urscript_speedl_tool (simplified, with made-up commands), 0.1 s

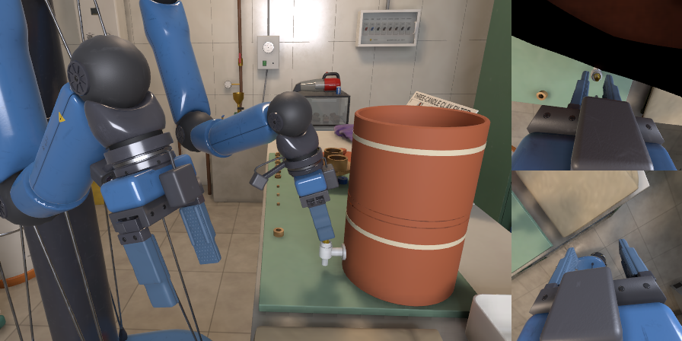R -78 234 329, 30 94 -17, -41 -3 -91, 75. L 124 318 580, 31 95 -2, -5 0 -100, 28. Base. Camera 1223, 0 33 94, 100 1 0

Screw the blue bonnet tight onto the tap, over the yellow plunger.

right: speedl(in_tool([0.000, 0.000, 0.000, 0.00, 0.00, 0.00]), a=5)
right: rq_move(51)
left: speedl(in_tool([-0.027, -0.112, -0.081, 0.06, -0.15, 0.12]), a=5)
left: rq_move(153)
set_base([0.000, 0.000, 0.00])
